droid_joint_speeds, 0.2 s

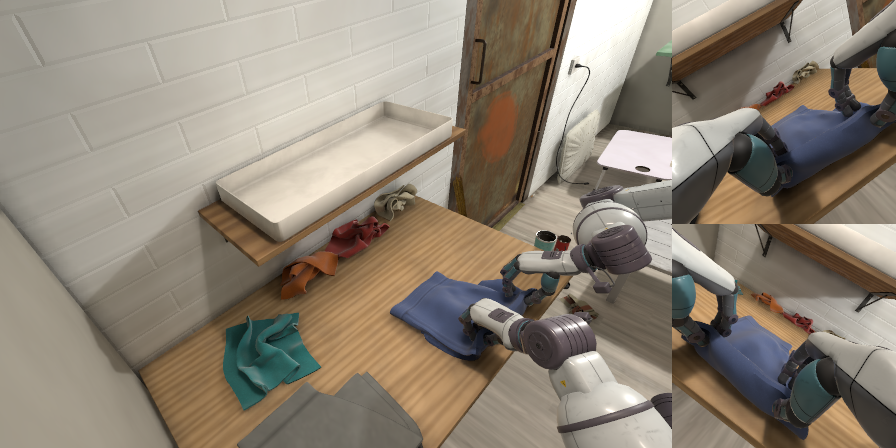R joints 61 45 -48 142 8 -110 82, 574 -174 64, 19 0 -98, 88 -45 17, 27, tips 21 34 153, 30 82 154, 6 82 154. L joints 76 36 -54 118 47 -64 24, 675 -33 62, 7 -19 -98, -72 67 -18, 2, tips 23 -50 151, 30 -74 154, 6 -72 153. Torso joints 374. Base. Camera 825 540 844, 23 -76 -61, -97 -20 -11

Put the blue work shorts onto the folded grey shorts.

[0.00, 0.00, 0.00, 0.00, 0.00, 0.00, 0.00, 0.75, 0.000, 0.000, 0.000, 0.000, 0.000, 0.000, 0.000, 0.000, 0.000, 0.00, 0.00, 0.00, 0.00, 0.00, 0.00, 0.00, 1.00, 0.000, 0.000, 0.000, 0.000, 0.000, 0.000, 0.000, 0.000, 0.000, 0.000, 0.000, 0.000, 0.00]
